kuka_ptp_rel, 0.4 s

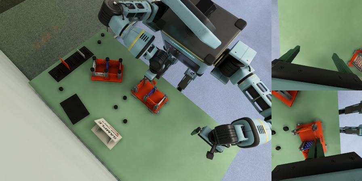R joints 143 18 -104 123 -72 72 10, 343 -30 127, 0 0 -100, -100 0 0, 3. L joints 128 73 -89 113 97 -98 41, 439 385 152, 0 0 -100, 0 -100 0, 110. Torso joints 396. Base. Camera 799 163 1028, -34 -21 -91, -67 74 8

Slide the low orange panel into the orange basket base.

R: PTP_REL {A1 -1.73, A2 -0.47, A3 -1.72, A4 0.74, A5 -2.89, A6 -1.48, A7 1.33}
R: GRIP(0.0)
